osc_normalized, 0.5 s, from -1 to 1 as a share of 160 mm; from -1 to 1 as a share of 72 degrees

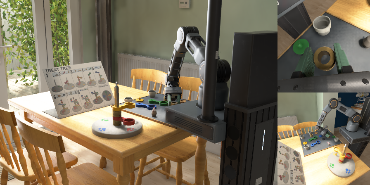R 372 -38 82, -71 50 -50, 58 82 0, 41. Base. Camera -903 1136 592, 78 -57 -25, -59 -81 0

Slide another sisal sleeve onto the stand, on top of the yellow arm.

[0.030, 0.684, 0.489, 0.000, 0.000, 0.000, 0.34, 0.000, 0.000, 0.000]
